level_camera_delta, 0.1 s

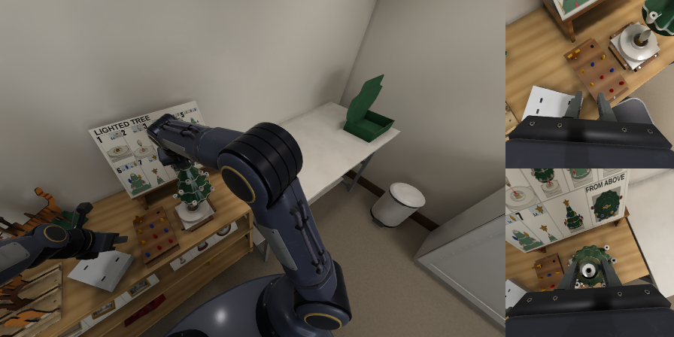R -250 451 466, -15 90 41, 93 0 36, 43. L -446 580 242, 3 90 44, 100 0 -6, 29. Base. Camera 740, 0 71 70, 100 0 0

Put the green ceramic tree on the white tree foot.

R488500486501514501490 L500500500 B500500500
